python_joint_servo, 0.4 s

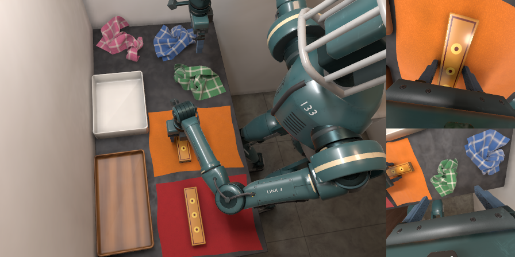R joints -10 115 17 123 114 -82 38, 339 -340 246, 0 0 -100, 0 -100 0, 110. L joints 60 2 -77 81 -122 95 -16, 424 -60 16, 1 0 -100, -100 -1 -1, 60. Torso joints 322. Camera 511 372 1063, -12 -40 -91, -99 15 6
right.servo_j([-0.169, 2.005, 0.303, 2.153, 1.992, -1.431, 0.655])
right.gripper.move(0.110)
left.servo_j([1.048, 0.040, -1.345, 1.414, -2.133, 1.666, -0.280])
left.gripper.move(0.060)
torso.move(0.322)

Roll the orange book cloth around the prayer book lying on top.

left.servo_j([1.094, 0.045, -1.316, 1.457, -2.089, 1.724, -0.274])
